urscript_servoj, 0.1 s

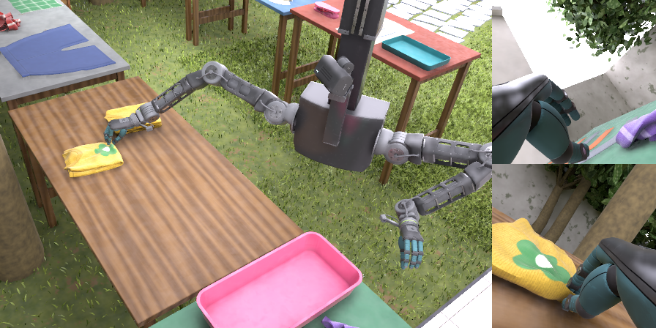R joints 33 110 -88 69 97 19 31, 282 -941 23, 36 -36 -86, 61 -61 51, 2, tips 16 35 125, 21 52 126, 7 52 126, -12 47 122. L joints 3 106 -27 142 -24 -68 121, 502 382 157, 80 19 -56, -55 -14 -83, 36, tips 15 -21 125, 21 -72 125, 4 -72 125, -12 -72 122. Torso joints 173. Base. Camera 1626 242 1335, -72 -28 -63, -41 91 6
servoj([0.5719, 1.9200, -1.5375, 1.2000, 1.6991, 0.3286, 0.5348]) # right
rq_move(249) # right
set_thumb([0.016, 0.035, 0.125]) # right
set_index([0.021, 0.052, 0.126]) # right
set_middle([0.007, 0.052, 0.126]) # right
set_ring([-0.012, 0.047, 0.122]) # right
servoj([0.0562, 1.8541, -0.4739, 2.4853, -0.4204, -1.1923, 2.1146]) # left
rq_move(161) # left
set_thumb([0.015, -0.021, 0.125]) # left
set_index([0.021, -0.072, 0.125]) # left
set_middle([0.004, -0.072, 0.125]) # left
set_ring([-0.012, -0.072, 0.122]) # left
set_torso([0.173])
set_base([0.000, 0.000, 0.0000])

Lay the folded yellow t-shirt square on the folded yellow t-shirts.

servoj([0.5795, 1.9403, -1.5357, 1.2178, 1.7127, 0.3362, 0.5211]) # right
rq_move(255) # right
set_thumb([0.021, 0.079, 0.100]) # right
set_index([0.018, 0.024, 0.112]) # right
set_middle([0.005, 0.038, 0.118]) # right
set_ring([-0.012, 0.046, 0.122]) # right
rq_move(160) # left
set_middle([0.003, -0.072, 0.125]) # left
set_base([0.000, 0.000, -0.0004])
